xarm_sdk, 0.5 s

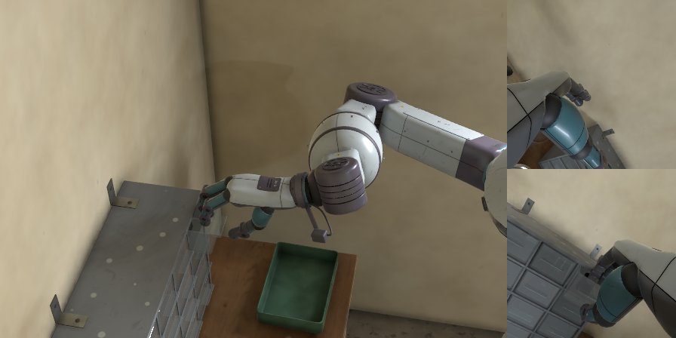R 725 -43 274, 55 0 -83, 83 0 55, 39, tips 22 28 153, 30 88 154, 6 87 154. L 659 422 465, 63 -76 -17, -72 -65 23, 119, tips 21 13 152, 30 -130 154, 6 -130 154. Camera 401 995 1446, 17 -70 -69, -98 -21 -3
right.set_servo_cartesian([724.8, -42.9, 274.1, 146.4, 0.1, 90.0])
right.set_gripper_position(281)
right.move_thumb(21.5, 28.2, 153.2)
right.move_index(29.6, 88.5, 154.3)
right.move_middle(6.0, 87.4, 154.5)
left.set_servo_cartesian([659.2, 422.2, 464.8, 126.2, -73.4, 4.6])
left.set_gripper_position(850)
left.move_thumb(21.3, 13.5, 151.9)
left.move_index(29.9, -129.6, 153.6)
left.move_middle(5.8, -130.1, 154.5)

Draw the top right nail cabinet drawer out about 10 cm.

right.set_servo_cartesian([724.3, -43.0, 272.5, 146.4, 0.0, 90.1])
right.set_gripper_position(193)
right.move_thumb(21.7, 35.6, 153.2)
right.move_index(29.6, 80.8, 154.3)
right.move_middle(6.0, 83.7, 154.6)
left.set_servo_cartesian([659.1, 422.3, 464.7, 126.2, -73.4, 4.6])
